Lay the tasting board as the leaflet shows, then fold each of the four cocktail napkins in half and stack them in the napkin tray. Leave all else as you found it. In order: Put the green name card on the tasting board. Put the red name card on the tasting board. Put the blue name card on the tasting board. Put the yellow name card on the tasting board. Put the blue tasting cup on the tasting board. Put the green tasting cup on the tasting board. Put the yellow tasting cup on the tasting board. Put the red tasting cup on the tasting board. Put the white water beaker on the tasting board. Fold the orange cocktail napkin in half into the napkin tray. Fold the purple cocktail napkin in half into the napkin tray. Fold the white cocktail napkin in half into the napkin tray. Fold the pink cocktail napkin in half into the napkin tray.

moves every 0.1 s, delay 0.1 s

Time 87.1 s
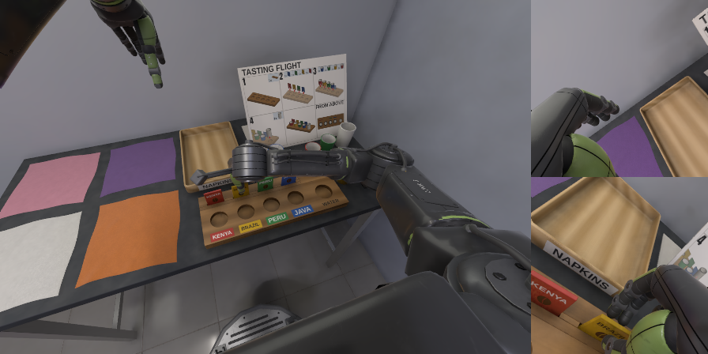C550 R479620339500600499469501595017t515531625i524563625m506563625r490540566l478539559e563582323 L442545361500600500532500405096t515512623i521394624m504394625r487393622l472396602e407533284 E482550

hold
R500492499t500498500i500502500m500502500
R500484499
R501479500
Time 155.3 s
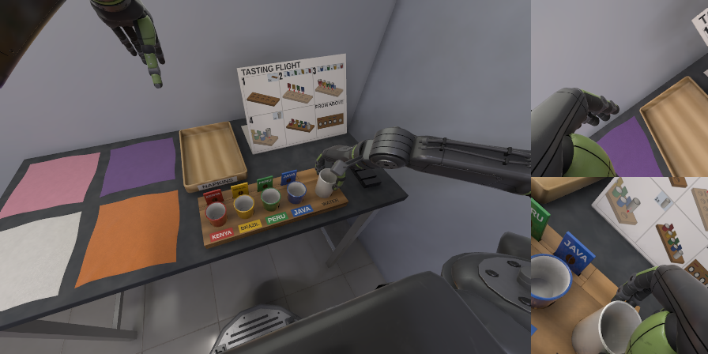C550 R543615344500600500456500590052t515512625i524578625m506579626r490543556l478542551e621555284 L442545361500600500532500405096t515512623i521394624m504394625r487393622l472396602e406533285 E482550

Rt500490500i500511500m500512500r500499502l500499501
Rt500492500i500510500r500497503l501497503
Rt500496500m500506500r500498506l501498505
Ri500502500r500499504
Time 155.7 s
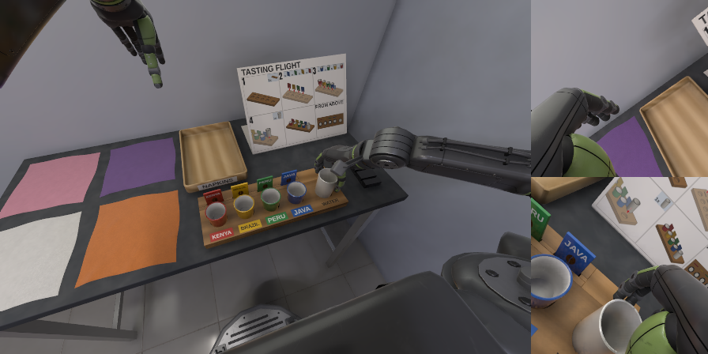C550 R543615344500600500456500590071t515503625i524589625m506590626r490541558l479540553e621555284 L442545361500600500532500405096t515512623i521394624m504394625r487393622l472396602e406533285 E482550

Rl500500502
Rr500500502l500500502
hold
Rr500500502l500500502
Rr500500502l500500502
hold
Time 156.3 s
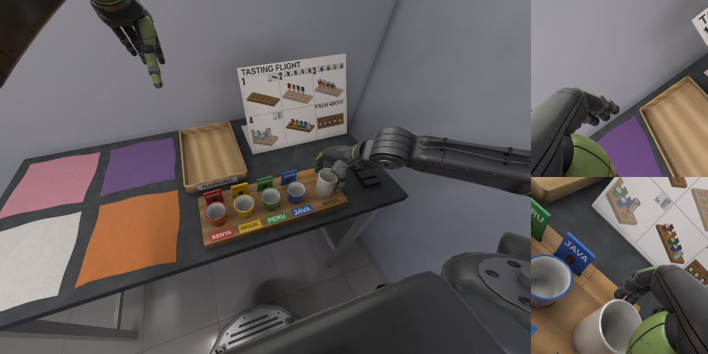C550 R543615344500600500456500590071t515504625i524590625m506590626r490541564l478539559e621555284 L442545361500600500532500405096t515512623i521394624m504394625r487393622l472396602e406533285 E482550

Rr500500502l500500502
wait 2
R500490499l501500500
R499480499t500493500i500506500m500506500
R497472498t501484499i500514500m500516500
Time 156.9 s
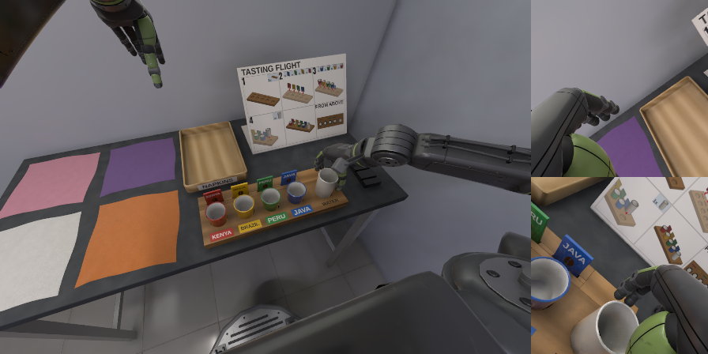C550 R543611344500600500456500590074t515502625i524591625m506591626r490541566l479539560e621555284 L442545361500600500532500405096t515512623i521394624m504394625r487393622l472396602e406533284 E482550

R495466497500501500500
R491465496500504500500i500507499
R486467495500506500500i500503499m500503499
R484471494500506500500t500499500
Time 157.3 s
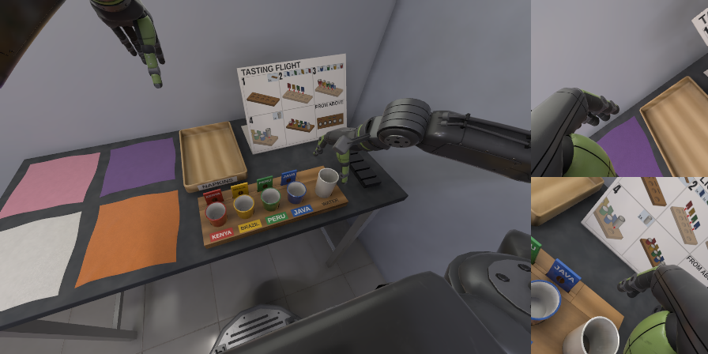C550 R540597343500600500461500592096t515488623i524604625m506606626r490541566l479539560e619555287 L442545361500600500532500405096t515512623i521394624m504394625r487393622l472396602e406533285 E482550

R485476495500506500500e489501520
R489482496499504500500e492499515
R492487496500503500500e492498512
R496493497
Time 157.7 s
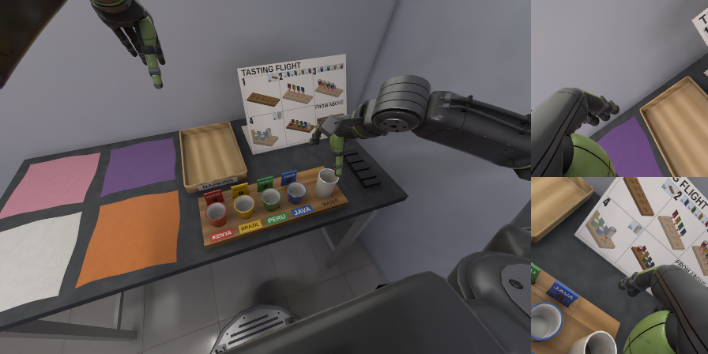C550 R535589341500600500467500594096t515487623i524606624m506606625r490541566l479539560e615555294 L442545361500600500532500405096t515512623i521394624m504394625r487393622l472396602e406533284 E482550

hold
hold
hold
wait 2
R498499499
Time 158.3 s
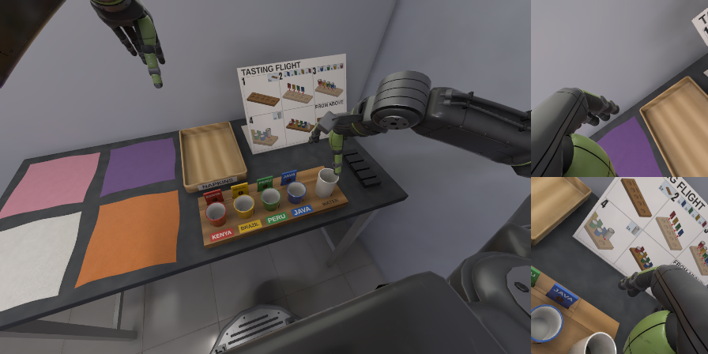C550 R535588341500600500467500595096t515487623i524606624m506606625r490541566l479539560e615554294 L442545361500600500532500405096t515512623i521394624m504394625r487393622l472396602e406533284 E482550

hold
hold
hold
E508503
E532512
